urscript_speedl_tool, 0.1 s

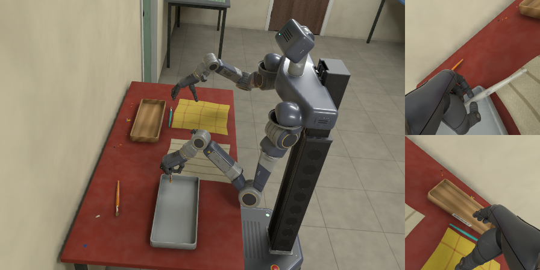R -12 962 1588, 0 100 0, -100 0 4, 96, tips 15 -12 123, 21 106 124, 4 106 125, -13 107 122, -28 104 102. L -49 1074 1147, -1 100 0, 100 1 -2, 2, tips 18 -33 106, 19 -57 107, 6 -45 63, -10 -42 56, -22 -42 51. Base. Camera 1135, 5 60 80, 100 -8 0

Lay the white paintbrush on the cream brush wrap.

speedl(in_tool([0.000, 0.000, 0.000, 0.00, 0.00, 0.00]), a=5) # right
rq_move(0) # right
set_thumb([0.000, 0.000, 0.000]) # right
set_index([0.000, 0.000, 0.000]) # right
set_middle([0.000, 0.000, 0.000]) # right
set_ring([0.000, 0.000, 0.000]) # right
set_little([0.000, 0.000, 0.000]) # right
speedl(in_tool([0.198, 0.123, 0.000, 0.00, 0.00, 0.00]), a=5) # left
rq_move(254) # left
set_thumb([0.000, 0.000, 0.000]) # left
set_index([0.000, 0.000, 0.000]) # left
set_middle([0.000, 0.000, 0.000]) # left
set_ring([0.000, 0.000, 0.000]) # left
set_little([0.000, 0.000, 0.000]) # left
set_base([0.000, 0.000, 0.00])
